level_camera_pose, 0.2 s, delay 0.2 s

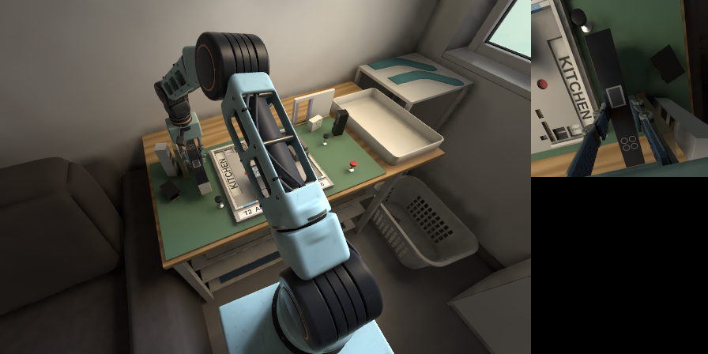R -259 625 582, 0 100 1, -91 0 -41, 38. Base. Camera 731, 0 78 63, 100 0 0
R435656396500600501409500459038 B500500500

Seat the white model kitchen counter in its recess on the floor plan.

R437633396500600501403500477000
